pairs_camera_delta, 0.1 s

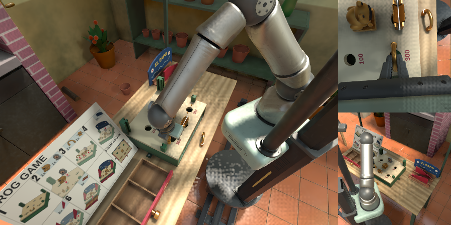R 10 89 732, 16 36 92, 88 36 -30, 9. Base. Camera 752, -1 -63 -78

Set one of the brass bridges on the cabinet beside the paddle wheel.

position x=+0 y=+3 z=+4 grip=-2
